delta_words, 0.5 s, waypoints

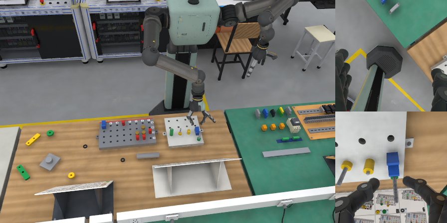R 229 1278 984, 6 90 -43, 99 0 12, 36, tips 0 -28 145, 23 101 131, 0 26 146, -23 102 129. L 555 1025 1211, 0 100 0, -59 0 -81, 126, tips 0 76 145, 23 -74 147, 0 -74 147, -23 -74 147. Base. Camera 1379, 3 77 64, 100 -4 0

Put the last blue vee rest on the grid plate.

R right 8 down 7 tipaway 0 open 1t500500500i500503498m500500500r500500500 L left 1 tipaway 0 B500500500
